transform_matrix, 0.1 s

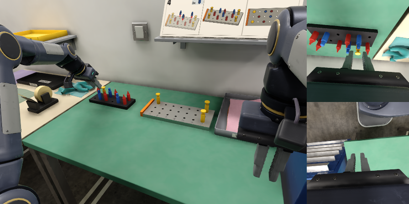R 285 -253 172, 0 0 -100, 0 100 0, 13. L 616 425 96, 57 -1 -82, 1 100 0, 25. Base. Camera 4 -190 451, 77 40 -49, 43 -90 -7
right matrix: -1.000 0.003 0.001 0.285 0.003 1.000 0.003 -0.253 -0.001 0.003 -1.000 0.172; gripper: 0.013
left matrix: -0.820 0.007 0.572 0.616 0.004 1.000 -0.005 0.425 -0.572 -0.002 -0.820 0.096; gripper: 0.025
base: 0.000 0.000 0.000

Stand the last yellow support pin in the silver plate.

right matrix: -1.000 0.003 0.000 0.285 0.003 1.000 0.003 -0.253 0.000 0.003 -1.000 0.172
left matrix: -0.819 0.005 0.574 0.627 0.003 1.000 -0.003 0.427 -0.574 -0.001 -0.819 0.081
